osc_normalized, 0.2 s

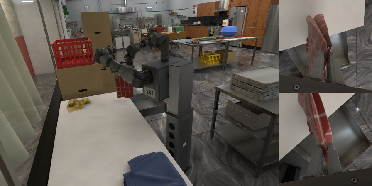R 492 20 1069, 23 -11 -97, 64 -73 24, 10. L 590 105 1069, 5 -27 -96, 64 -73 24, 8. Base. Camera -846 1037 1604, 70 -59 -40, -66 -75 -5

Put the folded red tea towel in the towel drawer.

[0.005, -0.001, -0.003, 0.000, 0.000, 0.000, 0.91, -0.002, -0.003, -0.004, 0.000, 0.000, 0.000, 0.88, 0.000, 0.000, -0.173]
